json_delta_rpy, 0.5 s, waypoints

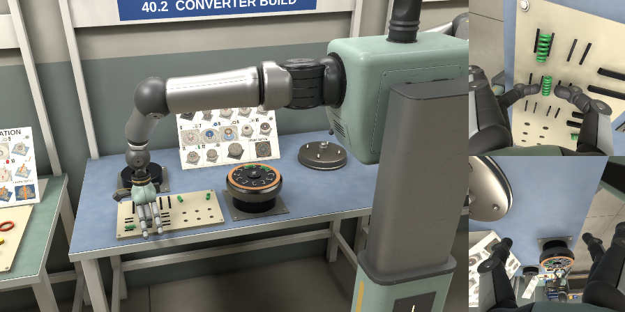R 432 -71 181, -2 34 -94, -100 0 2, 119, tips 0 -69 145, 23 103 129, 0 67 147, -23 103 129. L 345 641 5, -8 -1 -100, 99 15 -8, 20, tips 0 20 129, 23 -100 132, 0 -18 131, -23 -103 129. Base. Camera -803 591 827, 86 -19 -47, -22 -97 -2

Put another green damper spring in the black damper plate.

{"right": {"position": {"x": -0.1, "y": -0.1, "z": 0.0}, "thumb": {"thumb_x": 0.0, "thumb_y": 0.1, "thumb_z": 0.1}, "index": {"index_x": 0.0, "index_y": 0.4, "index_z": 0.0}, "middle": {"middle_x": 0.0, "middle_y": -0.1, "middle_z": 0.1}, "ring": {"ring_x": 0.0, "ring_y": 0.0, "ring_z": 0.1}}, "left": {"position": {"x": 0.4, "y": -0.3, "z": -0.4}, "rotation": {"roll": 0.0, "pitch": -0.1, "yaw": -0.1}, "grip": 0.07, "thumb": {"thumb_x": 0.0, "thumb_y": -5.1, "thumb_z": 1.0}, "index": {"index_x": 0.0, "index_y": -3.5, "index_z": -3.4}, "middle": {"middle_x": 0.0, "middle_y": 5.6, "middle_z": -1.0}, "ring": {"ring_x": 0.0, "ring_y": -0.1, "ring_z": 0.2}}, "base": {"forward": 0.0, "left": -0.1, "turn_left": 0.0}}
